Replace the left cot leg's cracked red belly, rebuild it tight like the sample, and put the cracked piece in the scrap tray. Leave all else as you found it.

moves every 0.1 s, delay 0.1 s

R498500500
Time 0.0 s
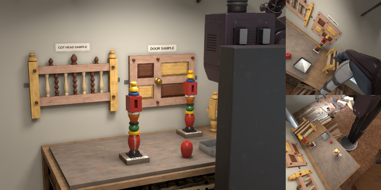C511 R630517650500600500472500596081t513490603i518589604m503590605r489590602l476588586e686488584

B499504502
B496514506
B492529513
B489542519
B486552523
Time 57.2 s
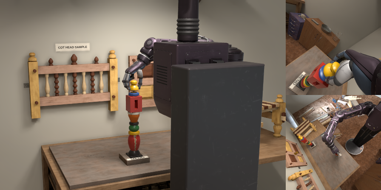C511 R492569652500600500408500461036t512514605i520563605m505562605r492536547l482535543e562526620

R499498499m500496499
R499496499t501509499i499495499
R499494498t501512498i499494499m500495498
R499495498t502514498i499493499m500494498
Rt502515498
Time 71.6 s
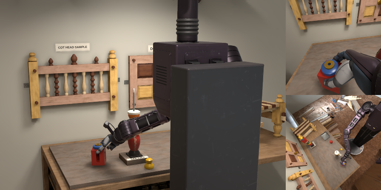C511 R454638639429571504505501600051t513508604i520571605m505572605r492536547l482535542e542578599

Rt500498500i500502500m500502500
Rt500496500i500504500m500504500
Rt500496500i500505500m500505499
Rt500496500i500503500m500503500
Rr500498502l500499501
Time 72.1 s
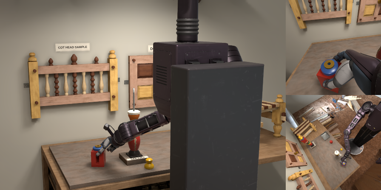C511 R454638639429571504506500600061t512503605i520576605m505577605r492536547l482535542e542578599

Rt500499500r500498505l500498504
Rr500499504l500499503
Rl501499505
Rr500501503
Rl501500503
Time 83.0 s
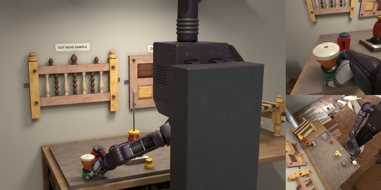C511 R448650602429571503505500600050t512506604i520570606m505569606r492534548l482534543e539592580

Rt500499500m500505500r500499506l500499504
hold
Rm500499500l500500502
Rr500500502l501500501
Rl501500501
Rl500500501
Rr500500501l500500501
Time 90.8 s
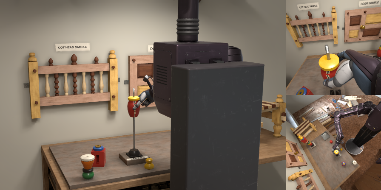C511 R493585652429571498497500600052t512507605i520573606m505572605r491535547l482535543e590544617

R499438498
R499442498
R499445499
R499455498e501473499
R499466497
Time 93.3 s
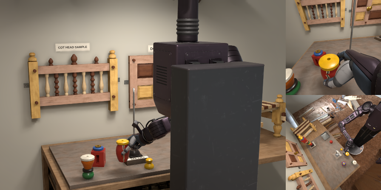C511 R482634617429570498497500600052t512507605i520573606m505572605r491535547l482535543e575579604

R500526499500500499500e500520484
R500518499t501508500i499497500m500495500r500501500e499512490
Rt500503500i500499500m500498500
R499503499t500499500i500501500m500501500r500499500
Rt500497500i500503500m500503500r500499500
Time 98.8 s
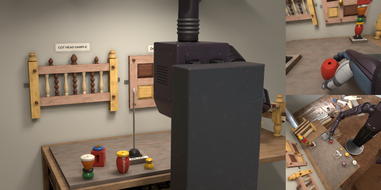C511 R554643661430570492489500599065t512501605i520579606m505579606r492534555l482533550e611573594

Rt500502500i500497500m500496500
Rt500511500i500490500m500488500
Ri500489500
Rt500508500i500491500m500499500
Rt500502500i500503500m500499499
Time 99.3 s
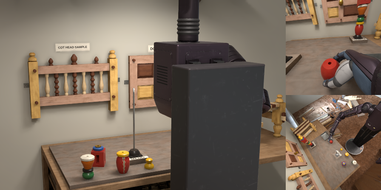C511 R554643661430570492489500599053t512505605i520571606m505572606r492534555l482533550e611573594

Rt501508500i499501500m500497499r500501498l500500498
Rt501511500i499498500m500494499r500500497
Rl501500498
Rt501511499i500494500m500492499r500500498l501501498
Rr500500498
Rt500511499r500500498l500500498
Rr500500498l500500498
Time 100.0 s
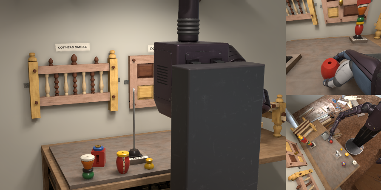C511 R554643661430570492489500599052t513507605i520572606m505571605r492534551l482534546e611573594

hold
Ri500496500r500501498l500500498
R500498499
R500498500501499500500
hold
R499499499r500501499l500501499
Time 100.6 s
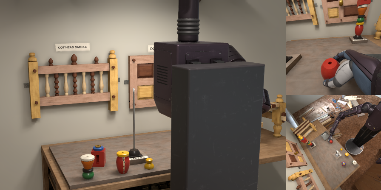C511 R554642662430571492488500599052t512507605i520572606m505571605r492535548l482534544e611573594

hold
hold
R499492499
R499483499
R499470500
R498460499
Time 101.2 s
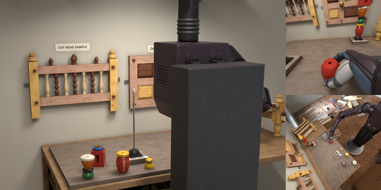C511 R554638662430571492488500599052t512507605i520572606m505571605r492536547l482534543e614568594

R492451498
R484446496500501500500
R475446495
R471449495500502500500
R469450495e493455516
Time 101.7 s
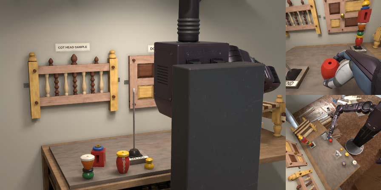C511 R547615660429571493489499599052t512507605i520572606m505571605r492536547l482534543e618545601

R468449494500502500500e492457513
R467449493e492464510
R467449494500502499500
R465450494e490475507
R464452494500501500500e490480506
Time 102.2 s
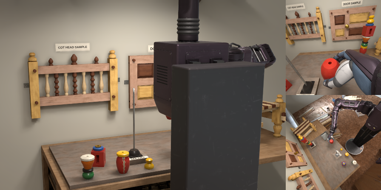C511 R532590658430571495493500600052t512507605i520572606m505571605r492536547l482534543e614528606

R462454493499501501500
R460455493
R458456492500501500500
R457457493
R457460493500501500500t502511500r499501499l500501500
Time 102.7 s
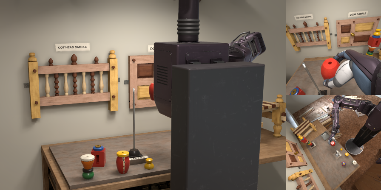C511 R513568655430571496495500600052t512507605i520572606m505571605r492536547l482534543e603517611

R459462493e468473507
R466469494500501501500e472476504
R473475495
R481487496501501500500
R487496496
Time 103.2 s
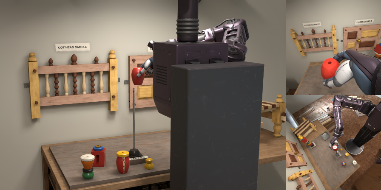C511 R496553653429571497496500600052t513507605i520572606m505571605r491536547l481535543e590506613

R493506497
R497510498t500512499
R499509499
hold
hold
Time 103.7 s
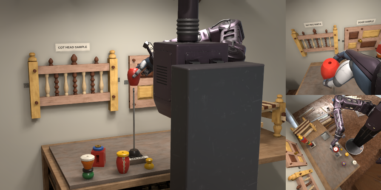C511 R493556653429571498497500600052t513507605i520572606m505571605r491536547l481535543e588509615

hold
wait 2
R500503498
R500507497
R500510497
R500509498
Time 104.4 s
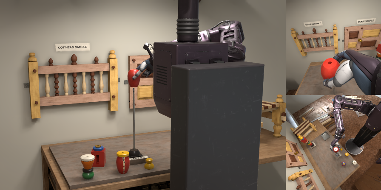C511 R493558652429571498497500600052t513507605i520572606m505571605r491536547l481535543e588511615

R500506499
hold
Rt499511499
hold
hold
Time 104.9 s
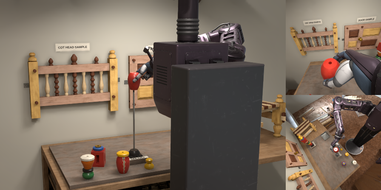C511 R493560653429571498497500600052t512507605i520572606m505571605r491536547l481535543e589512616

hold
R499499498
R499499497
hold
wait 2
R500508498t502512500
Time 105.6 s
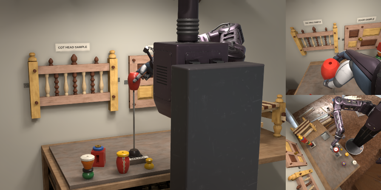C511 R493560652429571498497500600052t512507604i520572606m505571605r491536547l481535543e589512616

R500517498
R500531498e498520505
R500542499e496527506
R499552499e496534506
R499556499e496540505
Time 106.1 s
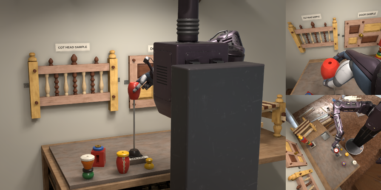C511 R493577652429571498496500600052t513507605i520572606m505571605r491536547l481535543e587523618

R500557499
R500557498
R500558497
R499557498t499511499i499496499
R499556498e493549491
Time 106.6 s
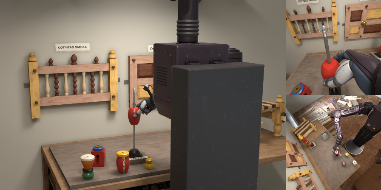C511 R493605652429571498496500600052t513507605i520572606m505571605r491536547l481535543e584545618

R500555499e494549487
R501548498
R501540499
R500527498e496526490
R500518499t500509500i500497500m500495499e498519492
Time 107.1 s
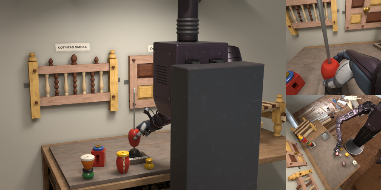C511 R493628652429571498496500600052t512507605i520572605m505571605r491536547l481535543e581564612

R500508499t500503500i500499500m500498500e499511495
R500502499t500499500i500501500m500501500
Rt500497500i500503500m500503500
Rt500495500i500505500m500505500
Rt500495500i500505500m500506500r500499503l500499503
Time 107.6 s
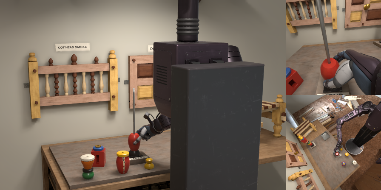C511 R494630652429571498497500600059t512504605i520575605m505575606r491536547l481535543e581567611

Ri500503500m500504500l501498504
Rm500501500r500498505l501497504
Rr500500503l501499503
Rr500501503l500500503
Rr500500502
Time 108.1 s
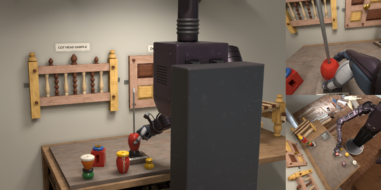C511 R494630652429571498497500600065t512500605i520578605m505578606r491535552l482533548e581567611

hold
Rl501500501
Rr500500501
hold
R500499499t500497500i500503500m500503500
R505494499r500499501
R511487499
R518480496500500499500
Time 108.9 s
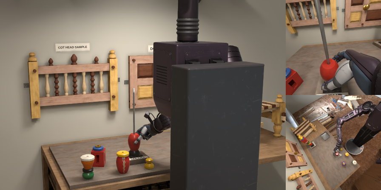C511 R495628652429571498497500600071t512498605i520581605m505581606r491534555l482533550e583566611

R520476491500500497500i500499500
R516478482500500495500t501505501i500496501m500498500
R508483473500500493500t500502500i500498500
R497488462500500490500t500503500i500498500e500487505
R488492454500500488500t500507500i500496500m500497499r500500498l500500498e487490508
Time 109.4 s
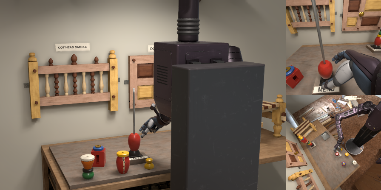C511 R502619643436577498497500600066t513500605i520578605m505579606r491534555l482533550e591557613

R479497451500500486500t500499500i500501500m500500499r501500500l500500501
R473500451500499485500m500501500r500500501l500500501
R471503456500499486500r500500501
R473504463500500488500e455506502
R479504474500500492500e464504500
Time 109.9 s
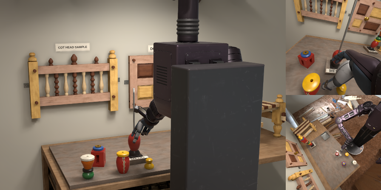C511 R491619621455589498497500600067t512500605i520579605m505580605r492534555l482533550e573559616

R485502483501500495500
R492501491
R497500495500500499500
hold
hold
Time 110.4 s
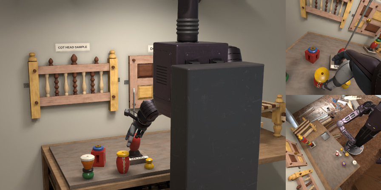C511 R487620617459591499497500600067t512500605i520579605m505580605r492534555l482533550e566560615

hold
hold
hold
R499500500
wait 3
R496506499
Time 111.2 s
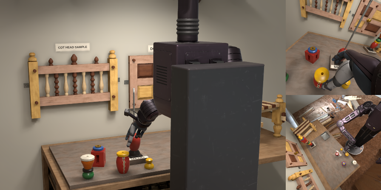C511 R487620617459591499497500600067t512500605i520579605m505580605r492534555l482533550e566560615

R493513498
R489523498
R487527498t500503500i500496500m500496500e485514493
R488525498
R491517499
